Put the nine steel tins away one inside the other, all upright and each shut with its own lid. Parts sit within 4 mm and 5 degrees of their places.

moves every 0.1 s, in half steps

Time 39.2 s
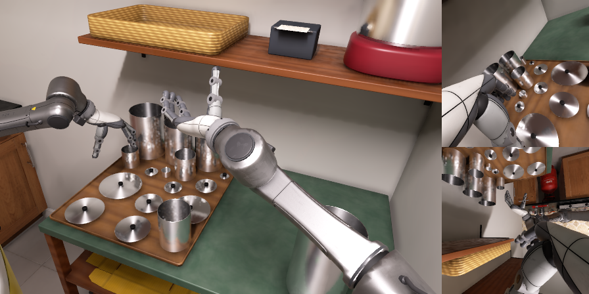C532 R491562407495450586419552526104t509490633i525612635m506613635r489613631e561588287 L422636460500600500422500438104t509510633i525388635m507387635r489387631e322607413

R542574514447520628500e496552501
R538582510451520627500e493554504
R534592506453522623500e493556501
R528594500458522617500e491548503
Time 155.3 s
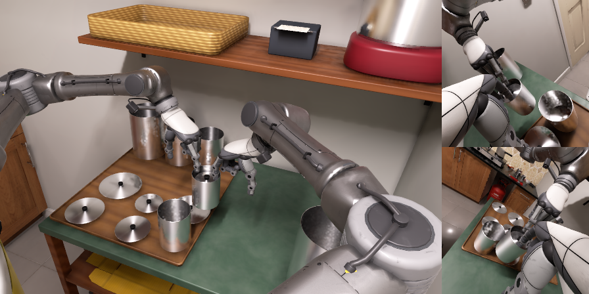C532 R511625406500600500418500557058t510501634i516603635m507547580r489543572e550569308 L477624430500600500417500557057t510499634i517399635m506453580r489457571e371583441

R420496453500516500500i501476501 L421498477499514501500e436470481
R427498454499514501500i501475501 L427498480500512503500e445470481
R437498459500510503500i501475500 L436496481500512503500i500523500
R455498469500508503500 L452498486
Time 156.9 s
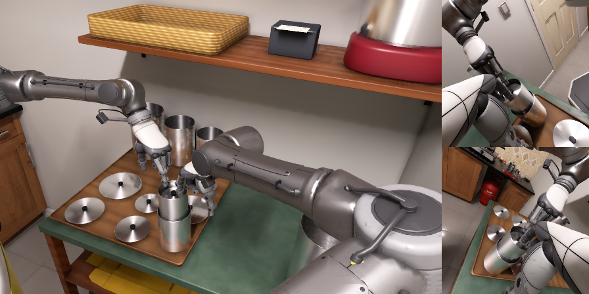C532 R490633396500600500425500566057t510501634i516601635m507547580r489543572e551564306 L459633424500600499425501566057t510499634i516398635m506453580r489457571e356579437

R506550492e504532504 L493548501
R506550492e503532506 L493548501
R509550492 L493548501i502527500
R509550492i502473500 L494548503
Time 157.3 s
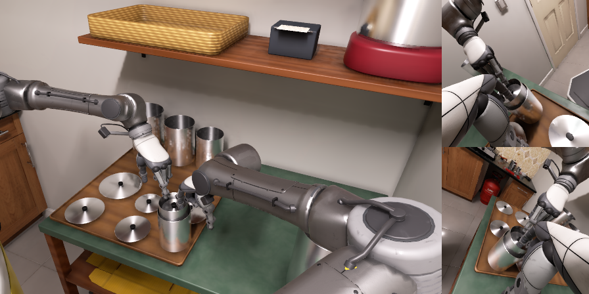C532 R490644396500600500425500566057t510501634i516601635m507547580r489543572e551570307 L459644424500600499425501566057t510499634i516398635m506453580r489457571e356583437

R507546493 L494546503
R506542492 L494542503
R506532492 L494530503i501527499
R506522492 L493520501
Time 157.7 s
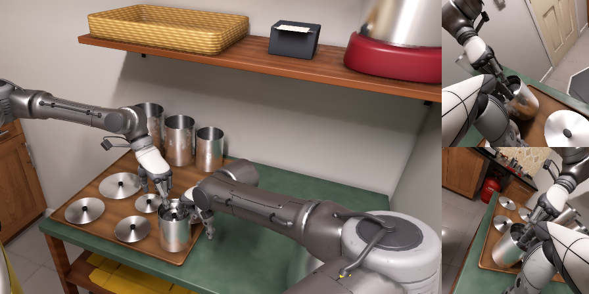C532 R489653396500600500425500566057t510501634i516601635m507547580r489543572e551576308 L459653424500600499425501566057t510499634i516399635m506453580r489457571e357588437

R509514492i502472500 L494512503i501527499
R509510492 L494510503
R509506492
Ri501472500
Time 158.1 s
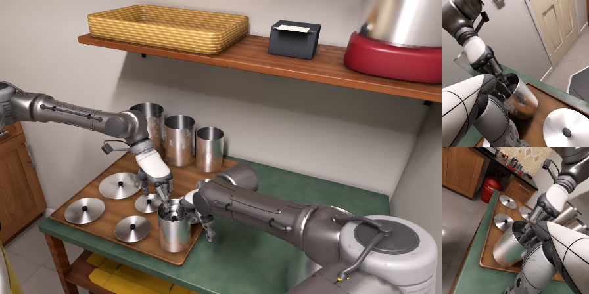C532 R490655396500600500425500566057t510501634i517601635m507547580r489543572e552577308 L460655423500600499425501566056t510499634i516399635m506453580r489457571e357589437

Ri501472500
hold
Rt500498500i501474501 Lt500501500i502525501
R503500494t500496500i501476502 L496498501t499503500i501522502
R500500497i501477502 L500498497i501522502
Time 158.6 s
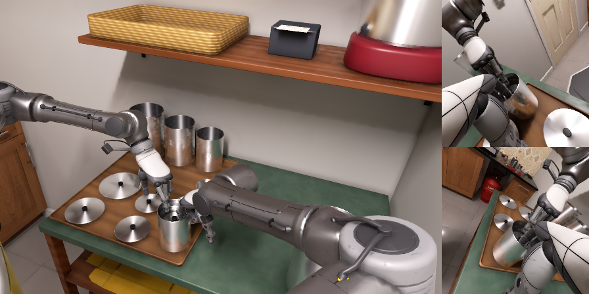C532 R489655397500600500425499566059t510498634i516600636m507547580r489543572e551577308 L460655423500600499425501566058t510501634i517400636m506453580r489457571e357589437

R497500500 L503500494i501521502
R497502500i501481501 L503500494i501518501
Ri500484501 Li500515501
R501502496i500487500 L499502499i500512500
Ri500490500 Li500510500
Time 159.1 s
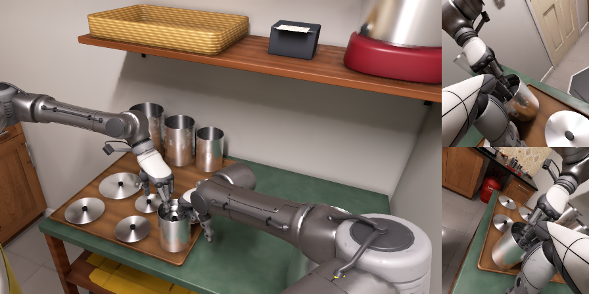C532 R488655397500600500425499566057t510497634i516594637m507547580r489543572e551578309 L461655422500600499425501566057t510502634i516405637m506453580r489457571e358590438

Ri501492500 Li500508500
Ri501494500 Li500506500
Ri501496500 Li500504500
Ri500497500 Li500503500
Ri500499500 Li500501500
R501500496i500499500 Li500501500
Ri500501500 Li500499500
Ri500502500 Li500498500
Ri500503500 Li500498500
Ri500503499 Li500497500
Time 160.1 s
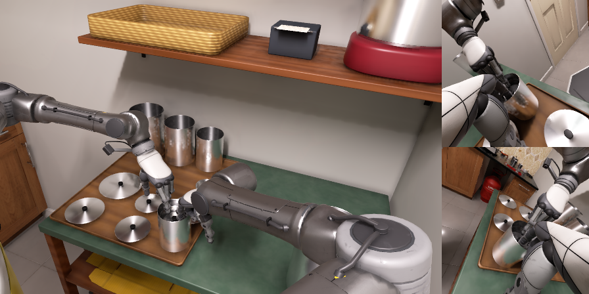C532 R489655397500600500425500566060t510497634i516600636m507547580r489543572e551578309 L460655423500600499425500566059t510502634i516400636m506453580r489457571e358590437

Ri500504499 Li500496500
Ri500504499 Li500496499
hold
hold
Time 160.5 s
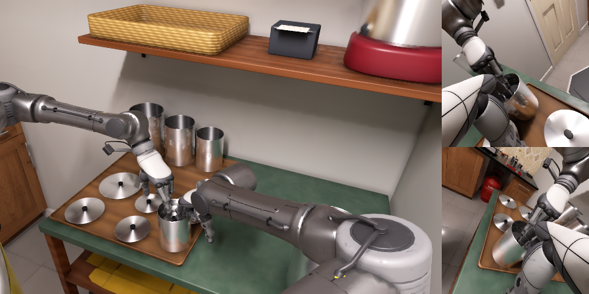C532 R489655397500600500425500566062t510497634i516604635m507547580r489543572e551578309 L460655423500600499425500566061t510502634i516396635m506453580r489457571e358590437

hold
R500488497e497488503 L500486497
R500474497 L500474497
R499458496 L499458496
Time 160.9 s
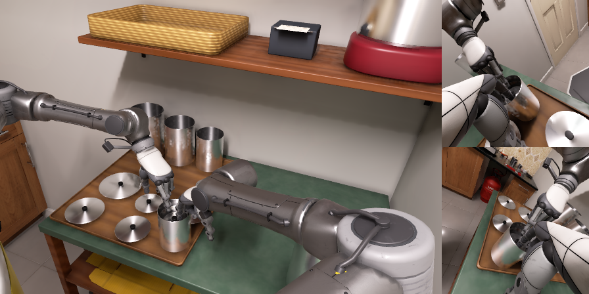C532 R489652397500600500425500566063t510497634i516605635m507547580r489543572e551575309 L460652423500600499425500566062t510502634i516395635m506453580r489457571e357589437

R499450496 L499450496
R499454496 L500454497
R500464497 L500466497
R500482497 L501482499
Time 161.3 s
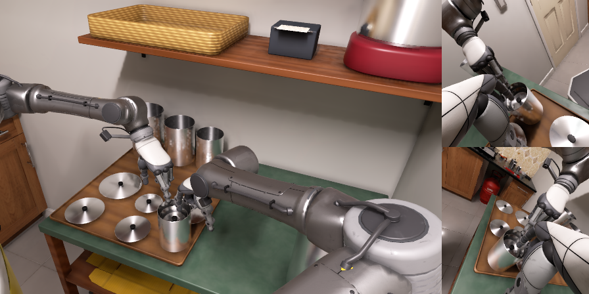C532 R489644397500600500425500566063t510497634i516605635m507547580r489543572e551571308 L460644423500600500425500566062t510502634i516395635m506453580r489457571e357585437

hold
R499498499 L500498497
hold
hold
hold
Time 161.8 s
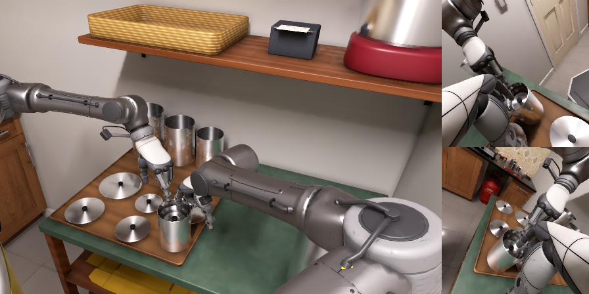C532 R489644397500600500425500566063t510497634i516605635m507547580r489543572e551570308 L460644423500600499425500566062t510502634i516395635m506453580r489457571e357585437

R517498494 L507494501501496499500t500498500i500504500
R537498492 L517488506501492499500t501494500i500508500e514498506
R558496488 L528488514501488501500t501491500i500510499
R572494485 L535490521501484501500t502490497i500510496
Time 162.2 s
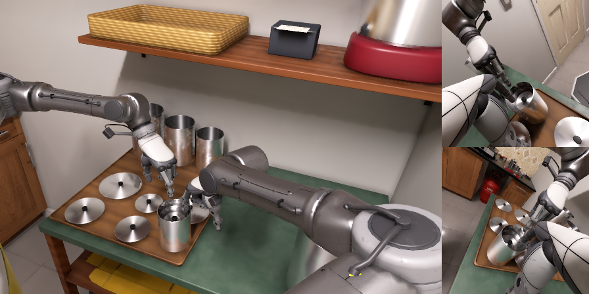C532 R496643396500600500425500566063t510497634i516605635m507547580r489543572e553571304 L464642425500600500422500562052t511496634i516404635m506453580r489457571e359584438

R572496485 L539502534500480500500t502490493i500510492
R562496489 L541510544501476499500t502490490i500509490
R542496492 L539520551501474499500t502491491i500509493
R527496493 L538524553501474499500t502491495i501509497
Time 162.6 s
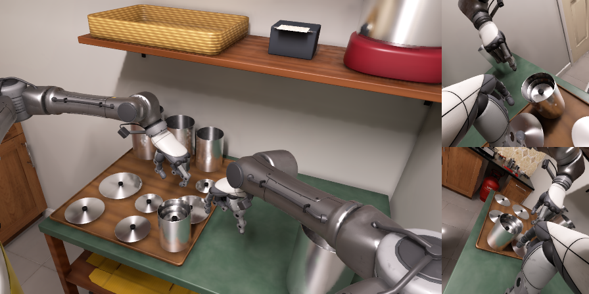C532 R509643394500600500425500566063t510497634i516605635m507547580r489543572e556573298 L472644434499600500413500549031t514483624i516417624m506453580r489457571e365589440

R513498496 L534528551501474499500t501492498i501510499
L534532551501474499500t501494500i501506500
L532534550501474499500t501496500i501506500
L531534551503474500500t501496500
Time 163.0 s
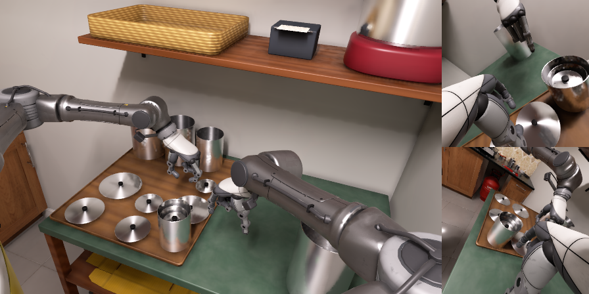C532 R510643394500600500425500566063t510497634i516605635m507547580r489543572e557573297 L480651445500600499405500532018t516475623i518427624m506453580r489457571e370594441

L529536553503474500500e530522504
Re497500506 L531536551504472499500t500500499
L528536551504472499500t500497499i500504498m500499499r500500499
L528534551501474499500t500499500i500501500m500499500r499500500
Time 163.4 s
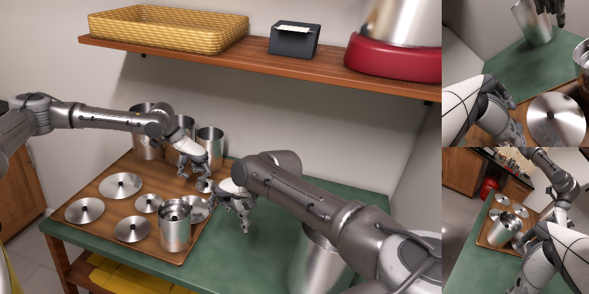C532 R510643394500600500425500566063t510497634i516605635m507547580r489543572e557573298 L486659456499600500401499513014t516472622i518430624m506453580r489457571e376599442

L528536551501474499500i500502499r500499500
L528534548501476499500t500496499i501505498m500500499r500500499
L525532543504478499500t500498500i499499500m500500501r501500500
L521526535504480499500i499498501
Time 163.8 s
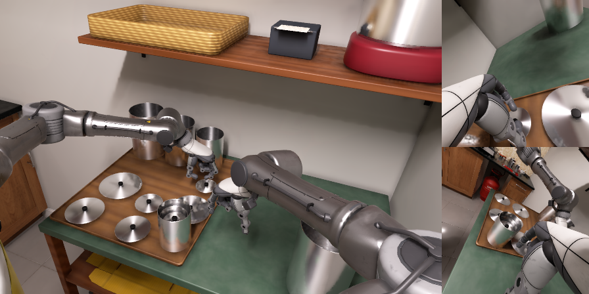C532 R510643394500600500425500566063t510497634i516605635m507547580r489543572e557573298 L492667467500600499400500496010t517469621i518432622m506453579r489456571e383605441

L517520528503484500500r500500501
L514516523501486499500
L508510517501490499500
L506508509501494499500
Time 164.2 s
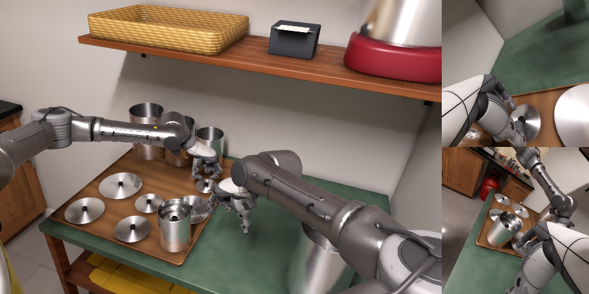C532 R510643394500600500425500566063t510497634i516605635m507547580r489543572e557573297 L495671472500600499401500486012t516469622i518430624m506453580r489456571e387608441

hold
hold
hold
hold
L499510499
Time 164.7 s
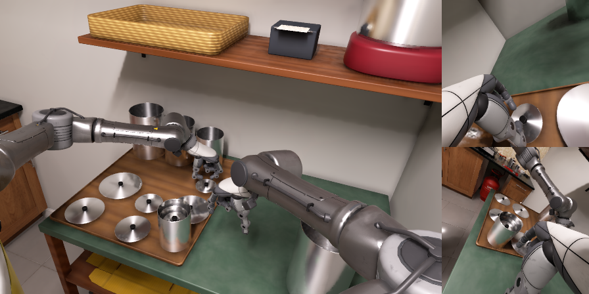C532 R510643394500600500425500566063t510497634i516605635m507547580r489543572e557573297 L495671473500600500401500485012t516469622i518430624m506453580r489456571e388609441

L499524499
R500498497 L500526497
L500518497
L499508496
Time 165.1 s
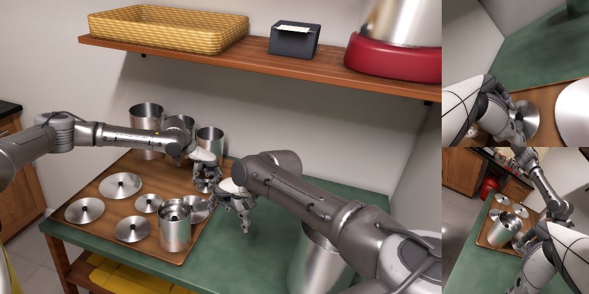C532 R510643394500600500425500566063t510497634i516605635m507547580r489543572e557573297 L495676473500600500401500485012t516469622i518430624m506453580r489456571e388611440

L499502496
hold
hold
Lt500497500i500503500
Lt501496500i501505500
